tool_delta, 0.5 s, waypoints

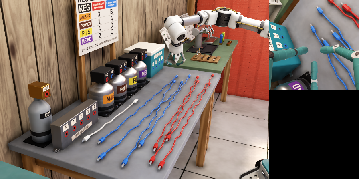R 246 485 1656, 7 75 66, -7 67 -74, 31, tips 0 -22 200, 19 11 200, -19 11 200. Base. Camera 643, 0 37 93, 100 0 0

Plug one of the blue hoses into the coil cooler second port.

R500554560501500500499t500500501i500500500m500500500 B500500500
